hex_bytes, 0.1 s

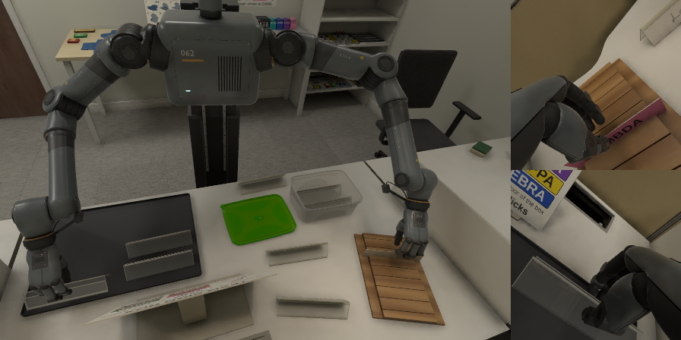R -464 771 332, 1 100 -1, 29 -1 -96, 17, tips 17 29 124, 25 62 125, 6 63 125, -13 40 64. L 507 732 470, 2 100 -1, 8 1 100, 16, tips 17 -31 124, 25 -63 124, 6 -63 125, -14 -63 121. Base. Camera 814, 5 68 73, 100 -7 0

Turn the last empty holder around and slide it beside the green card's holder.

81F758804800800800FBF8008008008007F47F28008008008008008007FF7F0875800800800D54800800800800800800800800800800800800800800800
